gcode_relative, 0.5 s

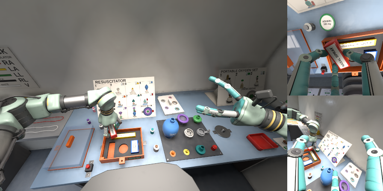R 360 -268 366, 69 72 -7, 69 -68 -25, 142, tips 0 -82 147, 71 41 147, -71 41 147. L 455 136 97, -3 10 -99, 32 -94 -11, 43, tips 0 32 147, 25 -15 146, -24 -14 146. Base. Camera 110 -12 617, 77 -10 -63, -12 -99 0

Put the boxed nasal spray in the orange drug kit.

T2 G91 G1 X-55.0 Y6.1 Z-28.5 A1.0 B0.6 C-15.0 S28.2
